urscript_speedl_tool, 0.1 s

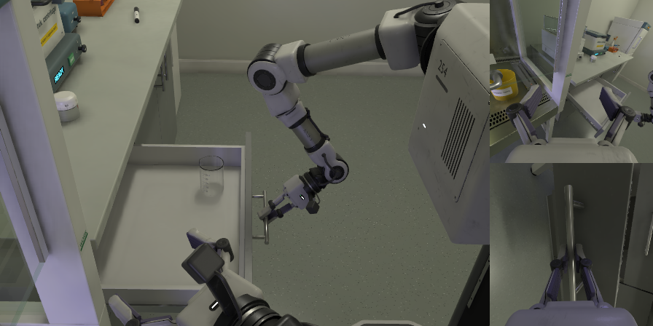R 68 869 946, -79 57 -25, -59 -81 0, 11. L -91 403 353, -71 15 69, 67 -17 72, 96. Camera 902, 1 59 81, 100 -1 0

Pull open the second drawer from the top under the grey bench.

speedl(in_tool([0.000, 0.000, 0.000, 0.00, 0.00, 0.00]), a=5) # right
rq_move(177) # right
speedl(in_tool([0.000, 0.000, 0.000, 0.00, 0.00, 0.00]), a=5) # left
rq_move(0) # left
